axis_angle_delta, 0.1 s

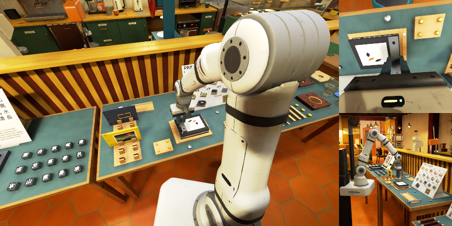R 445 169 98, 0 0 -100, -42 91 -1, 23. Base. Head 9 49. Camera 1 162 667, 65 10 -75, 16 -99 0

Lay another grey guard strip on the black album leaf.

position: -0.1 0.5 -1.9; rotation: 0.99 -0.03 -0.15 0.3; gripper: 0.0
base: 0.0 0.0 0.0
